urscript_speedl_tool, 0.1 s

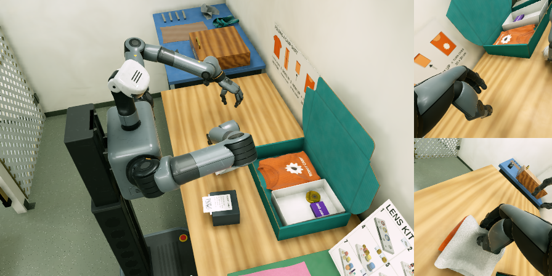R -7 1146 1108, 2 99 -10, -30 10 95, 11, tips 16 35 122, 25 62 124, 6 62 124, -14 60 122. L 55 1053 1355, -1 100 -1, -96 -1 27, 39, tips 16 -19 123, 26 -75 125, 6 -75 125, -15 -75 121. Base. Camera 1214, -4 69 72, 100 6 0

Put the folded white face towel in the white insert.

speedl(in_tool([0.004, -0.084, -0.162, -0.05, 0.06, 0.24]), a=5) # right
rq_move(255) # right
set_thumb([0.000, 0.000, 0.000]) # right
set_index([0.000, 0.000, 0.000]) # right
set_middle([0.000, 0.000, 0.000]) # right
set_ring([0.000, 0.000, 0.000]) # right
speedl(in_tool([0.000, 0.000, 0.000, 0.00, 0.00, 0.00]), a=5) # left
rq_move(150) # left
set_thumb([0.000, 0.000, 0.000]) # left
set_index([0.000, 0.000, 0.000]) # left
set_middle([0.000, 0.000, 0.000]) # left
set_ring([0.000, 0.000, 0.000]) # left
set_base([0.000, 0.000, 0.00])
